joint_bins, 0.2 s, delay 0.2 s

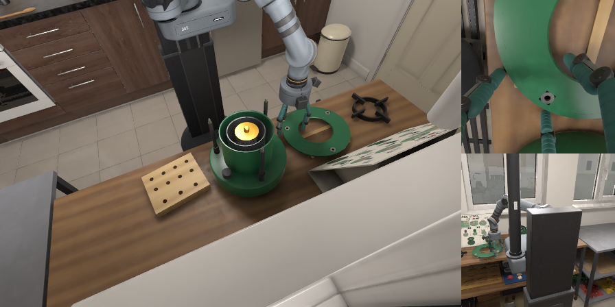R joints 30 -73 74 72 -11 39 75, 525 225 18, 1 0 -100, 66 75 1, 92. Torso joints 823. Base. Camera 1011 -155 687, -56 15 -82, 38 92 -9

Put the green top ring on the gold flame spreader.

128 128 128 128 128 128 130 138 128 128 128 128
